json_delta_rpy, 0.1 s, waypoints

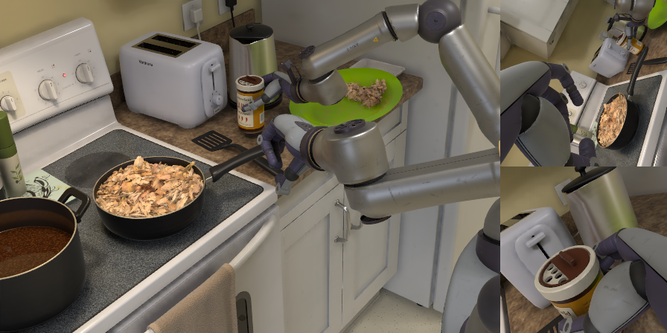R 693 -334 1009, 83 23 -50, 28 -96 2, 59, tips 18 10 137, 26 85 138, 6 87 138, -15 85 134. L 426 229 1192, 59 -9 -80, -44 80 -41, 20, tips 17 -22 116, 26 -81 114, 6 -36 98, -11 -31 88. Camera 67 1181 1836, 33 -78 -53, -93 -35 -5

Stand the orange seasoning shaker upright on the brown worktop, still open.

{"right": {"position": {"x": -1.2, "y": -2.6, "z": -22.0}, "rotation": {"roll": -0.2, "pitch": 0.1, "yaw": -0.1}, "grip": 0.43, "thumb": {"thumb_x": 0.0, "thumb_y": 29.0, "thumb_z": -4.0}, "index": {"index_x": -1.0, "index_y": -13.0, "index_z": -2.0}, "middle": {"middle_x": 0.0, "middle_y": -10.7, "middle_z": -2.8}, "ring": {"ring_x": 0.0, "ring_y": -3.9, "ring_z": -0.6}}, "left": {"position": {"x": -0.6, "y": -0.4, "z": 1.0}, "rotation": {"roll": -0.3, "pitch": 0.0, "yaw": 0.0}, "thumb": {"thumb_x": 0.0, "thumb_y": 0.1, "thumb_z": 0.0}, "index": {"index_x": -0.3, "index_y": 0.6, "index_z": -0.1}, "middle": {"middle_x": 0.0, "middle_y": 0.2, "middle_z": -1.0}, "ring": {"ring_x": 0.0, "ring_y": -0.1, "ring_z": -0.8}}}
